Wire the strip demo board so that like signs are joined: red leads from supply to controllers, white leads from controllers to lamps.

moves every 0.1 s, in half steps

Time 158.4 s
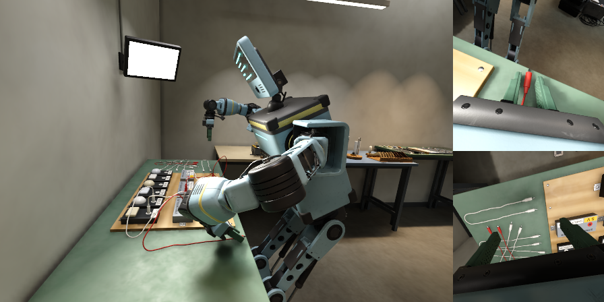C512 R475560606500600499515499401110e546512634 L518612420572564527536500407027e528539359

L500506500
hold
hold
L500504500
L500502500
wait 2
L500502500499500502473
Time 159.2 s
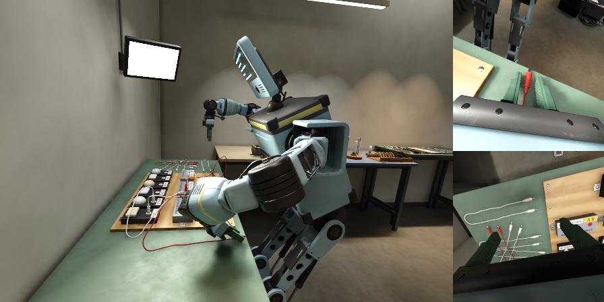C512 R475560606501600499515499401110e546512634 L518612420572564527536500407027e528539359

hold
hold
hold
hold
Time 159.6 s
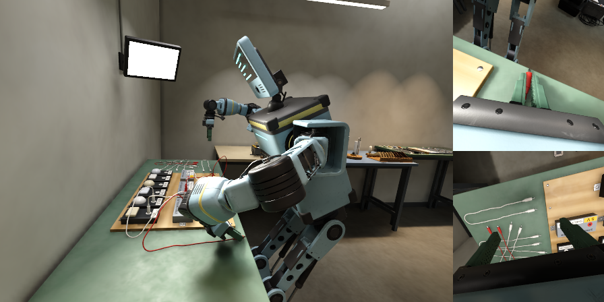C512 R475560606501600499515499401110e546512634 L518612419572565527536499407011e528539359

hold
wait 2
L499490502
L499474502
L499446502
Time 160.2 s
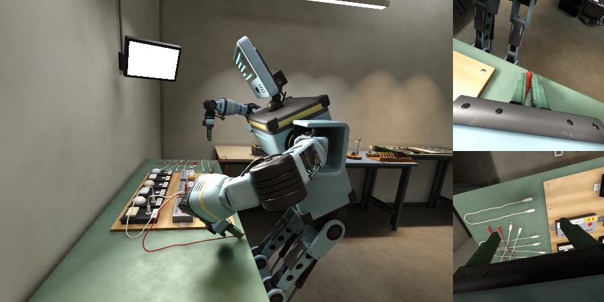C512 R474560606501600499515499401110e546512634 L518608420571565527536500407011e529538359

L499422502e514460490
L498396508498508508500e511448493
L495376517495518515500e505436497
L490370530492526525500e488428513
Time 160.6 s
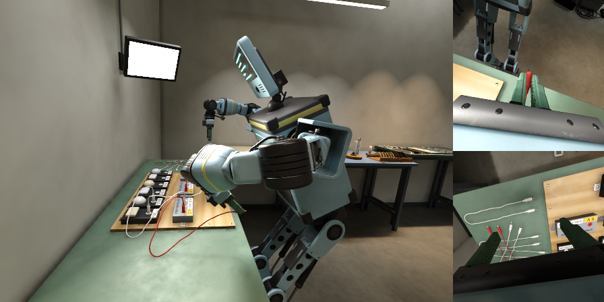C512 R475560606501600500515499401110e546512634 L517585422567571520528500404011e531528357

L485376541492532531500e473426525
L480398557495538536500e460428540
L476416568496540539500e451426554
L473434578499542542500
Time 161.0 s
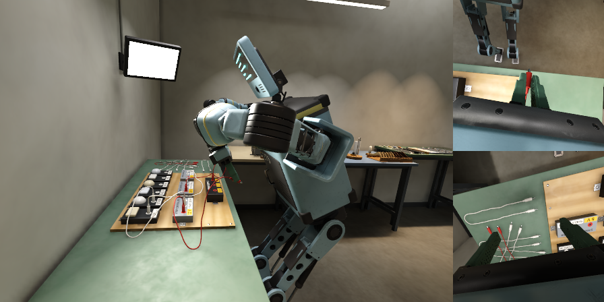C512 R475560606501600500515499401110e546512634 L512564435547588500500500400011e523512366

L471450583503542543500
L470464587507540542500
L468472593510540541500e462456568
L468482595513540540500e466460567
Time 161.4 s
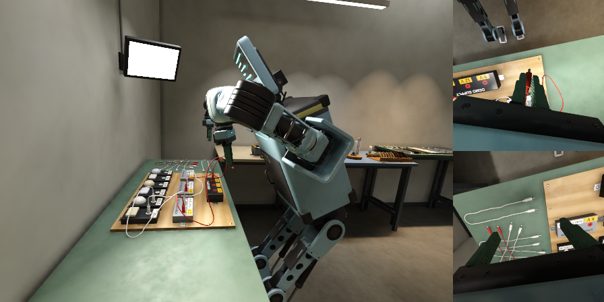C512 R475560606501600500515499401110e546512634 L505556454516599495469500405011e514501380

L467488597517540539500e470474562
L468494599521540538500e472486554
L470502602522542536500e471496552
L470508602524542535500e473504546
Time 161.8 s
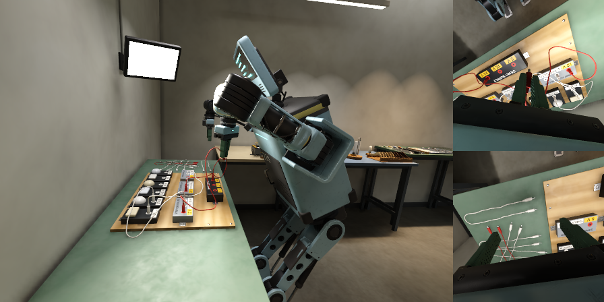C512 R475560606501600500515499401110e546512634 L499555473491599506444500417011e507496393

L470516602530540533500
L472524600532540531500
L473534596533540529500
L474552595536542526500
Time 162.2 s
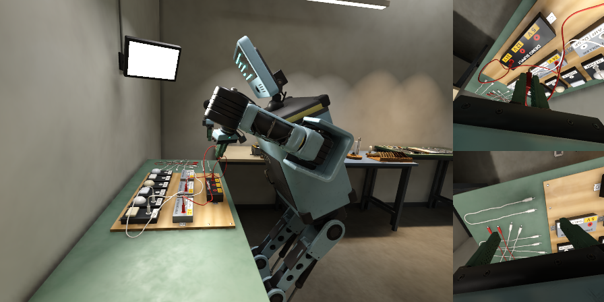C512 R475560606501600500515499401110e546512634 L493561498474590536419500441011e501503401

L478568588536540524500e467584512
Re502502501 L484588570532532519500e474596509
L489600549524524512500
L493592527513514506500
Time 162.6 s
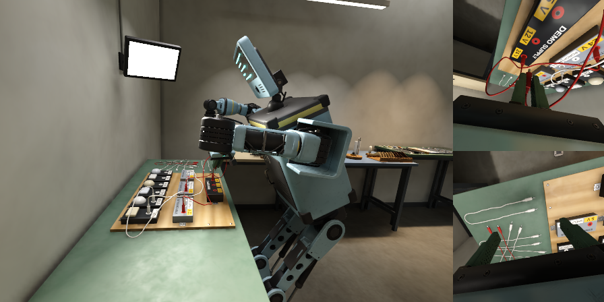C512 R475560606500600499515499401110e546512634 L490580512475577558408500461011e495522404

L496580511506504502500
L497556501
L498534499
L499516497
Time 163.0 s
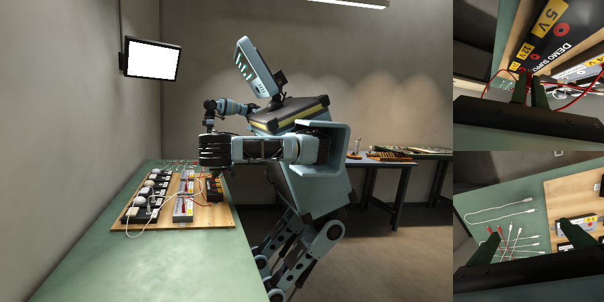C512 R475560606500600499515499401110e546512634 L490589512475576560408500461011e494533405

L501506498
hold
hold
L497504497
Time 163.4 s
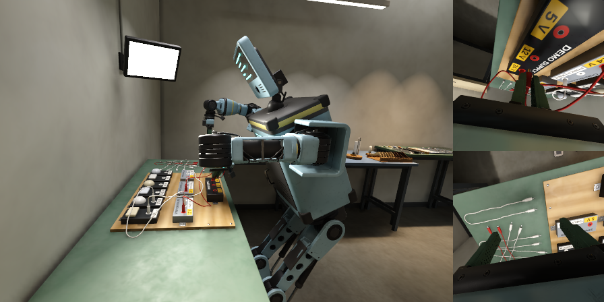C512 R475560606501600499515499401110e546512634 L490590512475576560408500461011e494534405

L496508494
L496514494
L497516495
L499518497
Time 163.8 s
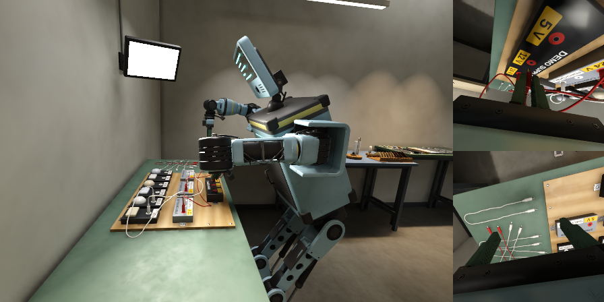C512 R475560606501600499515499401110e546512634 L489593511475576560408500461011e494535403

L499518497
L500518500
L500516500
L500512500
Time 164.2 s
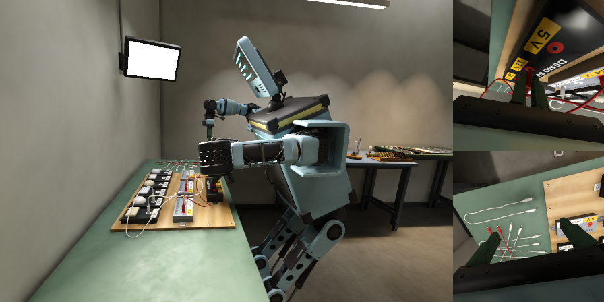C512 R475560606501600499515499401110e546512634 L489596511475576560408500461011e494538403

L500512500
hold
hold
hold
L499514502
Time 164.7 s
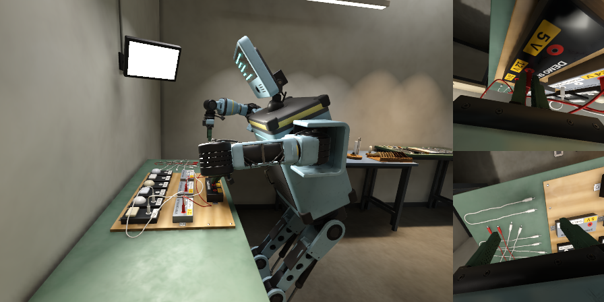C512 R475560606501600499515499401110e546512634 L489597511474576560408500461011e495539403

L499522502
L500526500
L500528500
L498524499
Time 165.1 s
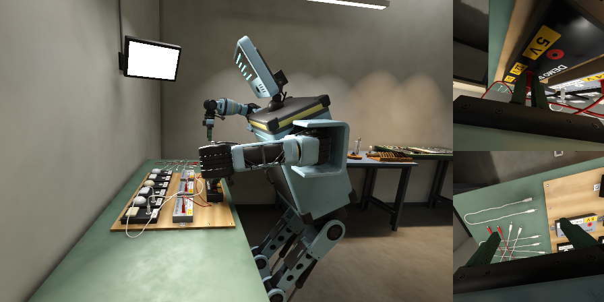C512 R475560606500600500515499401110e546512634 L489598511474575561408500461011e495541403

hold
hold
L498518499
L498510499
L500504500
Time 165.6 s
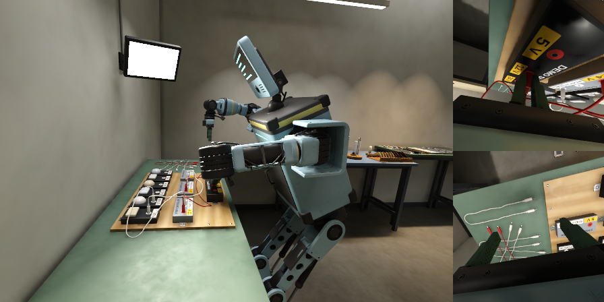C512 R475560606501600499515499401110e546512634 L489598511474575561408500461011e495541403

L500498500
hold
hold
L500496500500500500516
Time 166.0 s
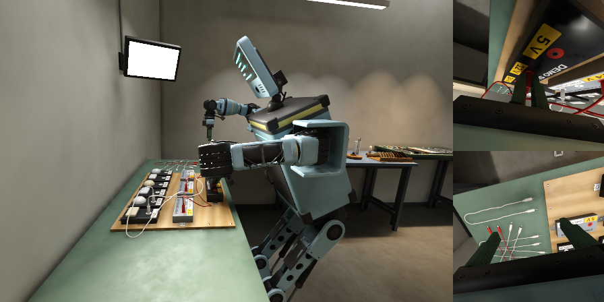C512 R475560606501600499515499401110e546512634 L489598511475576560408500461011e495540403

hold
hold
hold
hold
hold
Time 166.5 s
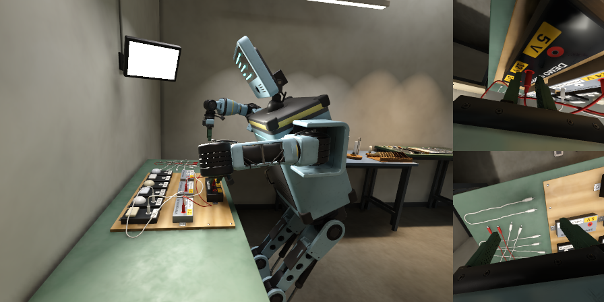C512 R475560606500600499515499401110e546512634 L489598511475576560408500461027e495539403

L501492496
L502478492
L505456483
L506436468e510440468
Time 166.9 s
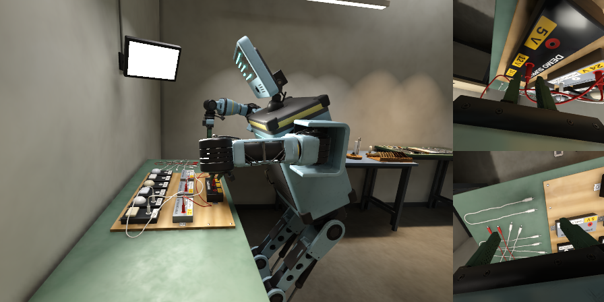C512 R475560606501600499515499401110e546512634 L490593509475576560408500461027e495536401

L499420445
L488410425498498499500
L468418410496492499500
L450434400493482496500
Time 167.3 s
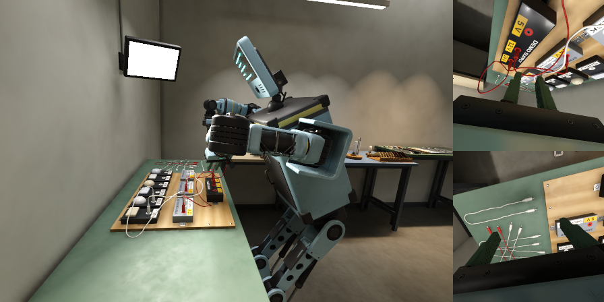C512 R475560606500600499515499401110e546512634 L487575494473577558409500458027e503519386

L449444391491474495500
L457448384491472495500e572464426
L470454377490468493500e578466428
L481460374488466492500e578478434
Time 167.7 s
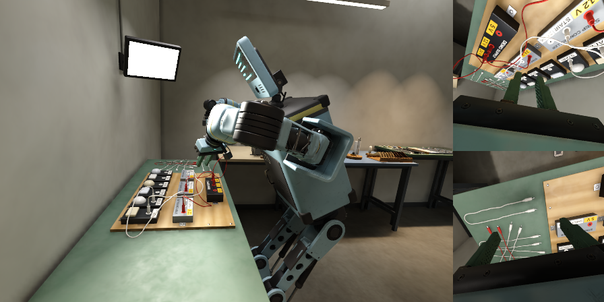C512 R475559606500600499515499401110e546512634 L477562466465582545422500438027e518511370

L491464371488464490500e580488440
L500466368488462490500e586494441
L509468366488462490500e588498448
L517472367489462488500e586508454
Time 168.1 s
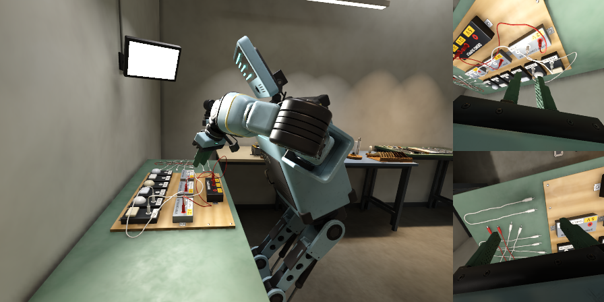C512 R475560606501600499515499401110e546512634 L478555438461588528441500419027e537510358

L526472367492460487500e586514460
L533474370492458487500e585520464
L543478373492458485500e581524471
L549480373493456483500e575534476
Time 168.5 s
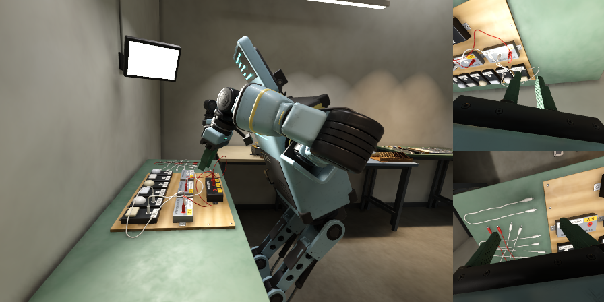C512 R475560606500600499515499401110e546512634 L486549410464592513468501405027e555514349

L555484375493454483500
L560490378495454482500
L559496389497454482500
L554504404497456482500
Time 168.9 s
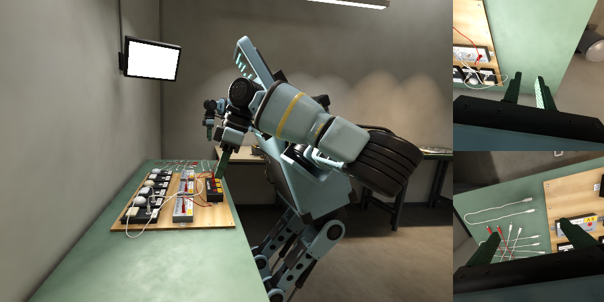C512 R475560606500600499515499401110e546512634 L499548386474597501501501400027e571523346

L540516427498464487500
L525524449499472489500
L511526472498484493500
L502522488499494497500
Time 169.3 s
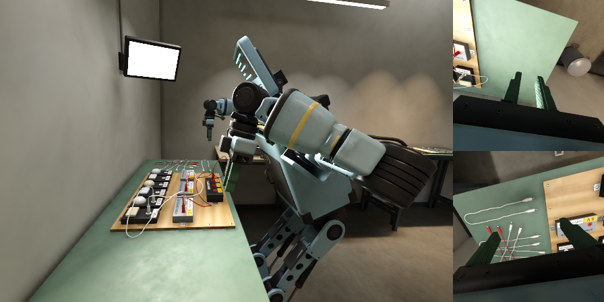C512 R475560606500600499515499401110e546512634 L504552377481598497517500402027e577528346

L499512497
hold
hold
hold
B500497504
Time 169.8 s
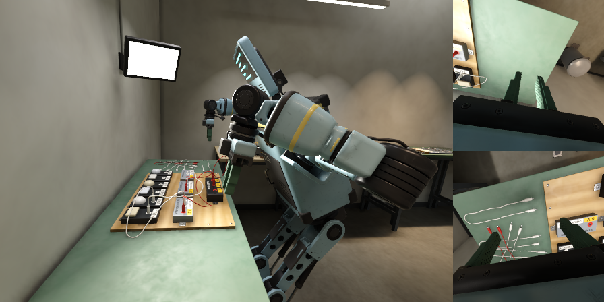C512 R475560606501600499515499401110e546512634 L504553377480598496518500402027e578528346

B500492511
L499500502 B499485518
B499479525
B499475532
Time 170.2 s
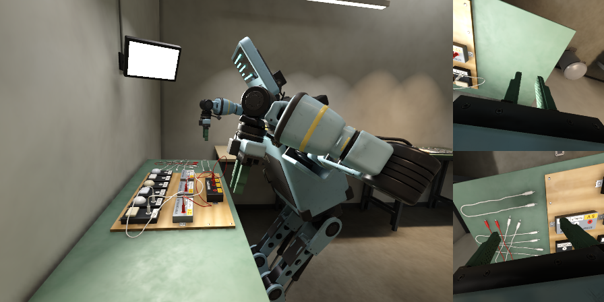C512 R469560606501600500519500402110e538512638 L509553378481598496522500403027e584528351

B499471538
B499468541
B499466543
B499464545
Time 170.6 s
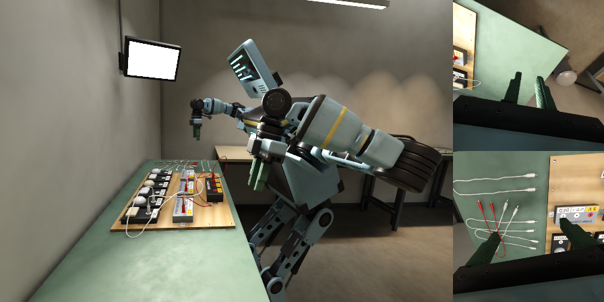C512 R452560605501600500533500406110e519512645 L523553385481598493536500407027e600528366

B499464546
B500465545
B500467542
B499470538
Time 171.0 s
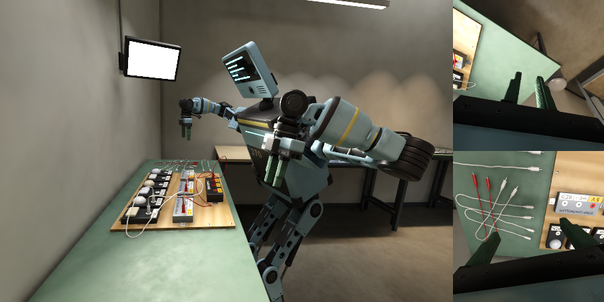C512 R436560602501600500545499411110e497512651 L535553393482598490548500412027e614528385

B499474533
B499479528
B499484521
B500490513
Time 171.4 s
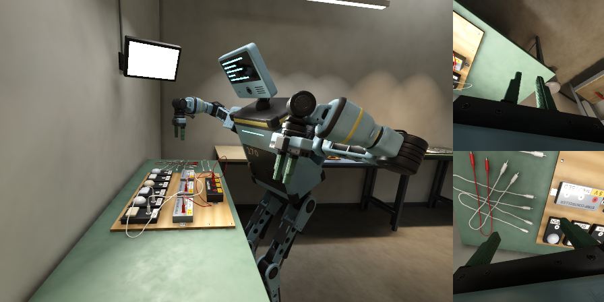C512 R428560600501600500551499414110e483512653 L542553399483598489554500416027e623528398

B500496506
hold
hold
hold
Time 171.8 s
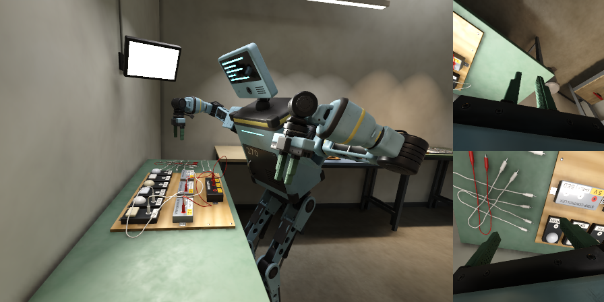C512 R427560598501600500552499415110e481512653 L543553399483598489555500416027e623528399

hold
hold
hold
hold
R500500500500504500460
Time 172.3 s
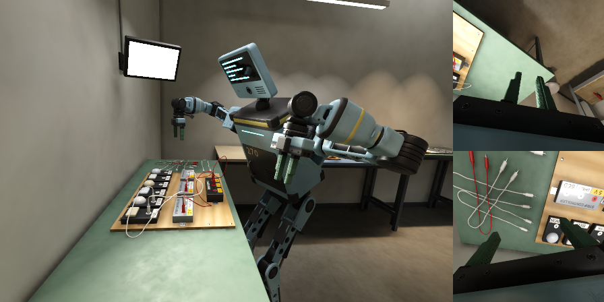C512 R427560599501600500552499415110e481512653 L543553399483598489555500416027e623528400

R497500503500510500460
R489502509500520500460
R478502516500530500460
R459504529500540500460
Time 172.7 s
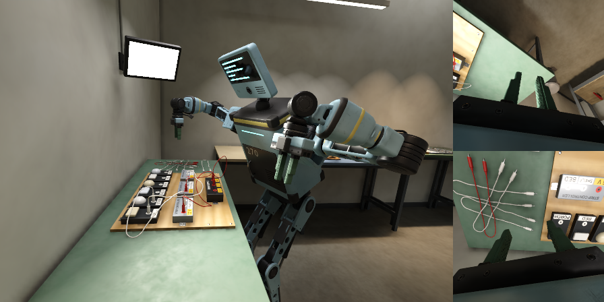C512 R424560601501600500540499408059e481512652 L543553399483598489555500416027e623528400

R442506542500550500468
R431510551500554500500
R425512556499554502500
R424516555501550503500e473498481
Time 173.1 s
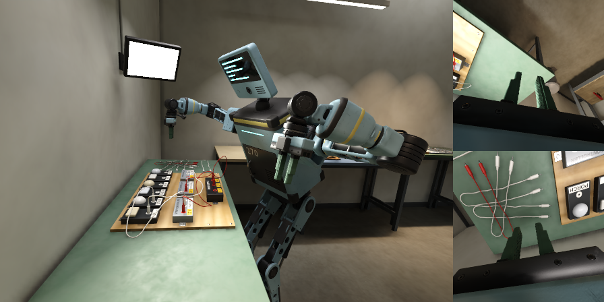C512 R410562611501600499502499400027e476515650 L543553399483598489555500416027e623528400

R424516553502548501500e470472469
R425522552502546501500e466464462
R425530552499548502500
R428542548499546502500
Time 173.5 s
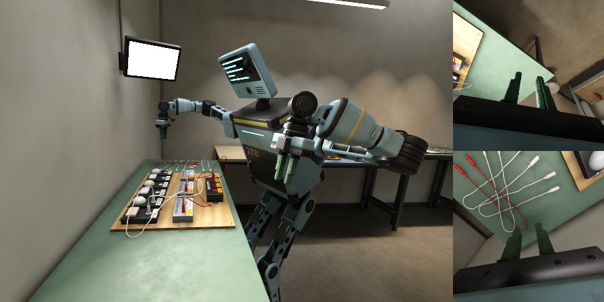C512 R395567623501600500466500406027e469509643 L543553399483598489555500416027e623528400

R435560544501544503500
R444574537501540503500
R458588526499534502500
R472596516500526500500
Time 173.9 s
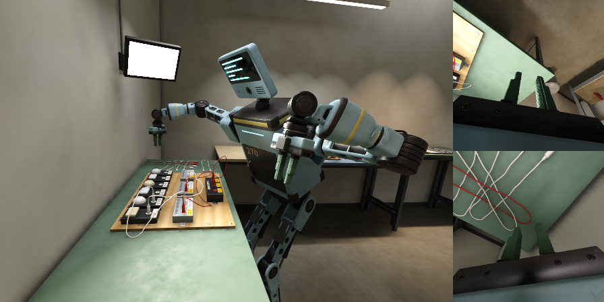C512 R384579631500600500442500419027e459512633 L543553399483598489555500416027e623528400

R485588508500514500500
R493568502
R497544501
R500526500499500502500
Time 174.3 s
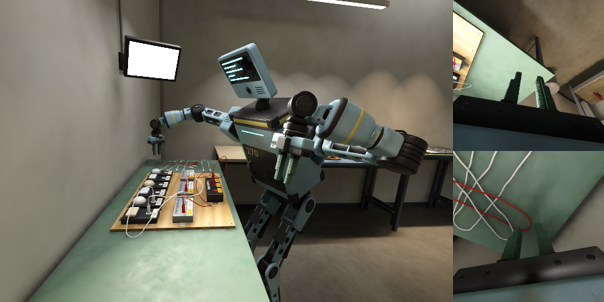C512 R381597633501600500435500424027e454519630 L543553399483598489555500416027e623528399

R500512500
hold
hold
R498500499500500500494
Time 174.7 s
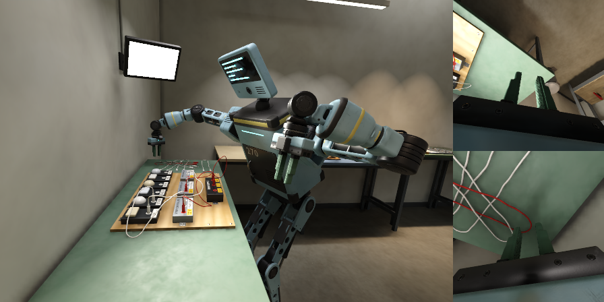C512 R381598633500600500435500424027e454519630 L543553399483598489555500416027e623528399

R495508503500506500500
R490516505500510500500
R487530508500518500500
R487540508500522500500
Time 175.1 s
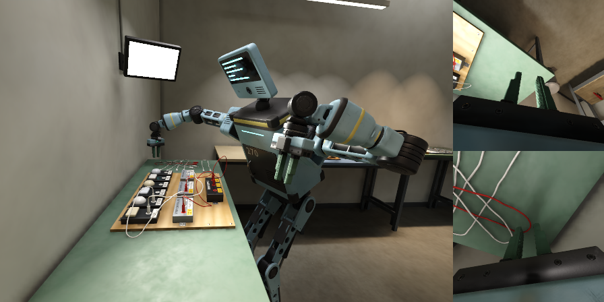C512 R379602634500600500429500430021e452522627 L543553399483598489555500416027e623528399

R489546507500516500500
R494542504
R497530501
R500518500
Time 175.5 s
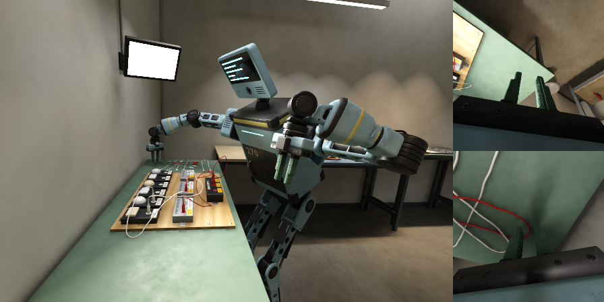C512 R378610635500600500424500435021e449528623 L543553399483598489555500416027e623528399

R500508500
hold
hold
hold
R500502500
